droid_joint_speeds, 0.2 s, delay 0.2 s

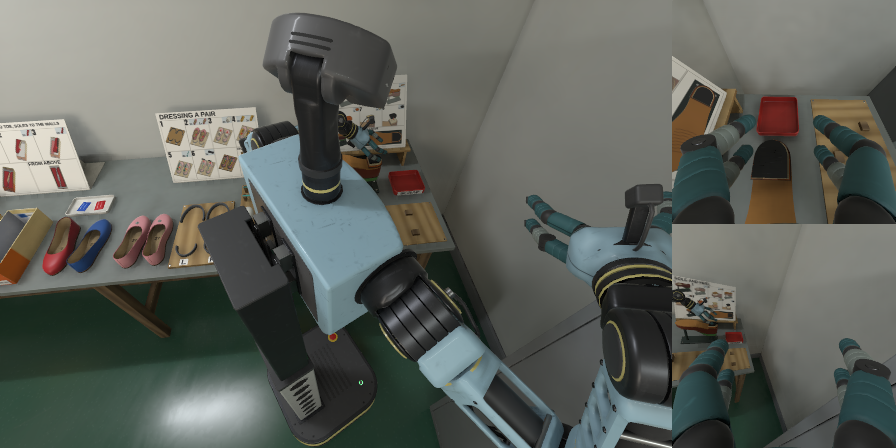R joints 27 60 57 140 112 -98 91, 297 -275 677, 80 53 -29, 60 -72 34, 112, tips 19 -66 131, 19 66 131, -19 66 131, -19 -66 131. L joints -5 55 4 90 -94 44 -131, 546 421 225, 71 -33 -62, -42 -91 0, 59, tips 19 38 131, 19 -37 131, -19 -43 131, -19 42 131. Torso joints 865. Base. Camera -118 -312 975, 33 53 -78, 84 -54 0

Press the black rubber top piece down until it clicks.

[0.00, 0.00, 0.00, 0.00, 0.00, 0.00, 0.00, 0.00, 0.000, 0.000, 0.000, 0.000, 0.000, 0.000, 0.000, 0.000, 0.000, 0.000, 0.000, 0.000, -0.20, -0.02, -0.06, 0.56, -0.64, -0.07, 0.75, 0.46, 0.000, 0.000, 0.000, 0.000, 0.000, 0.000, 0.000, 0.006, 0.000, 0.000, 0.000, 0.000, 0.000, 0.000, 0.000, 0.00]
